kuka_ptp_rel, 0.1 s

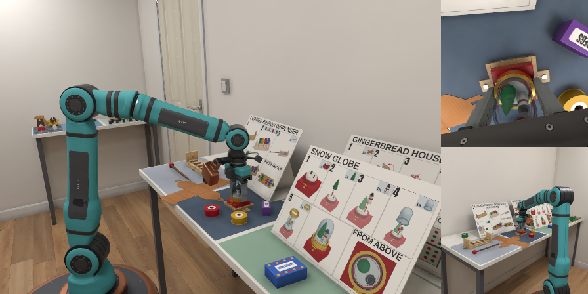R joints 53 2 108 0 70 148, 420 -476 861, -1 0 -100, -36 -93 0, 59. Camera -527 -1125 1366, 77 59 -26, 60 -80 -4

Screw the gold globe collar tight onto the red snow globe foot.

PTP_REL {A1 0.00, A2 0.01, A3 -0.01, A4 0.01, A5 0.06, A6 -0.01}
GRIP(77.5)
